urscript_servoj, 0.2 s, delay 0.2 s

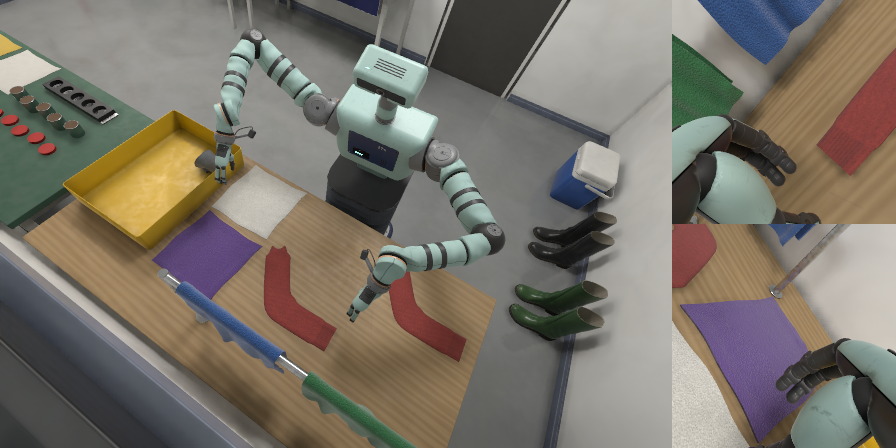R joints 62 124 -58 126 112 -42 27, 433 -399 971, -1 0 -100, 98 20 -1, 50, tips 13 8 105, 18 71 105, 3 70 105. L joints 90 66 -70 98 87 -74 71, 622 195 936, 0 0 -100, -99 15 0, 35, tips 13 -16 104, 18 -63 105, 3 -63 105. Torso joints 176. Base. Camera 924 182 1832, -50 -16 -85, -46 88 10
servoj([1.0886, 2.1628, -1.0061, 2.1993, 1.9564, -0.7405, 0.4711]) # right
rq_move(97) # right
set_thumb([0.013, 0.008, 0.105]) # right
set_index([0.018, 0.071, 0.105]) # right
set_middle([0.003, 0.070, 0.105]) # right
servoj([1.5655, 1.1442, -1.2218, 1.7073, 1.5209, -1.2918, 1.2383]) # left
rq_move(146) # left
set_thumb([0.013, -0.016, 0.104]) # left
set_index([0.018, -0.063, 0.105]) # left
set_middle([0.003, -0.063, 0.105]) # left
set_torso([0.176])
set_base([0.000, 0.000, 0.0000])

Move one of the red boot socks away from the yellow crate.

servoj([1.0891, 1.8681, -0.8489, 2.2158, 1.7549, -0.9678, 0.7950]) # right
rq_move(155) # right
set_thumb([0.013, 0.022, 0.103]) # right
set_index([0.018, 0.061, 0.104]) # right
set_middle([0.003, 0.064, 0.104]) # right
servoj([1.5746, 1.0581, -1.2402, 1.6231, 1.4800, -1.3046, 1.2872]) # left
rq_move(163) # left
set_thumb([0.013, -0.019, 0.104]) # left
set_index([0.018, -0.061, 0.105]) # left
set_middle([0.003, -0.061, 0.105]) # left
